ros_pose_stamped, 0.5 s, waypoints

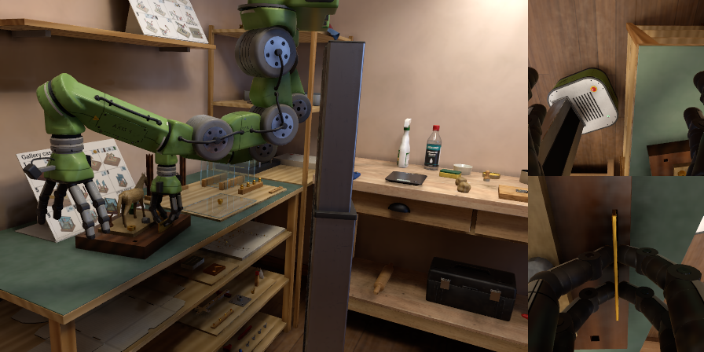R 401 -29 889, 1 4 -100, -99 17 0, 0, tips 18 -7 146, 18 7 147, -18 7 146, -18 -7 146. L 440 450 1046, 0 0 -100, 92 -39 0, 126, tips 18 74 147, 18 -74 147, -18 -74 147, -18 74 147. Base. Camera -18 1244 1356, 8 -97 -23, -99 -10 4
right_pose: {position: {x: 0.4012, y: -0.0292, z: 0.8894}, orientation: {x: -0.644, y: 0.765, z: 0.015, w: 0.017}}
right_gripper: {position: 0.0000}
right_thumb: {thumb_x: 0.0182, thumb_y: -0.0067, thumb_z: 0.1463}
right_index: {index_x: 0.0184, index_y: 0.0067, index_z: 0.1467}
right_middle: {middle_x: -0.0184, middle_y: 0.0069, middle_z: 0.1460}
right_ring: {ring_x: -0.0184, ring_y: -0.0067, ring_z: 0.1460}
left_pose: {position: {x: 0.4395, y: 0.4499, z: 1.0457}, orientation: {x: 0.835, y: 0.551, z: -0.002, w: 0.000}}
left_gripper: {position: 0.1261}
left_thumb: {thumb_x: 0.0184, thumb_y: 0.0740, thumb_z: 0.1466}
left_index: {index_x: 0.0184, index_y: -0.0741, index_z: 0.1465}
left_middle: {middle_x: -0.0184, middle_y: -0.0741, middle_z: 0.1465}
left_ring: {ring_x: -0.0184, ring_y: 0.0741, ring_z: 0.1465}
base: {forward: 0.0000, left: 0.0000, turn_left: 0.000}

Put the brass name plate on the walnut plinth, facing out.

right_pose: {position: {x: 0.4010, y: -0.0272, z: 0.8854}, orientation: {x: -0.644, y: 0.765, z: 0.006, w: 0.002}}
right_thumb: {thumb_x: 0.0182, thumb_y: 0.0072, thumb_z: 0.1393}
right_index: {index_x: 0.0194, index_y: -0.0124, index_z: 0.1374}
right_middle: {middle_x: -0.0174, middle_y: -0.0111, middle_z: 0.1370}
right_ring: {ring_x: -0.0174, ring_y: 0.0113, ring_z: 0.1370}
left_pose: {position: {x: 0.4399, y: 0.4492, z: 1.0458}, orientation: {x: 0.836, y: 0.548, z: -0.002, w: 0.000}}
base: {forward: 0.0002, left: 0.0002, turn_left: 0.000}
